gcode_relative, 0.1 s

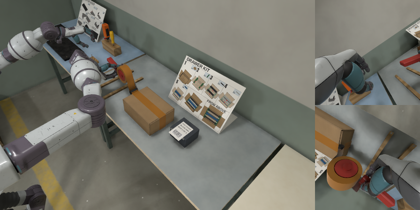R 883 257 178, 99 -9 -10, -10 -6 -99, 14, tips 30 39 153, 29 76 155, 6 70 152. L 838 511 273, 50 -4 -86, -86 7 -50, 36, tips 21 -30 153, 30 -86 155, 5 -86 154. Base. Camera 361 -809 1009, 44 55 -71, 78 -63 0

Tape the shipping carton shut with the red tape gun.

T1 G91 G1 X0.1 Y4.0 Z-5.0 A0.0 B0.0 C0.0 S0.0
T1 M100 (thumb) -1.0 -0.4 0.5
T2 G91 G1 X0.0 Y0.0 Z0.0 A0.0 B0.0 C0.0 S36.3
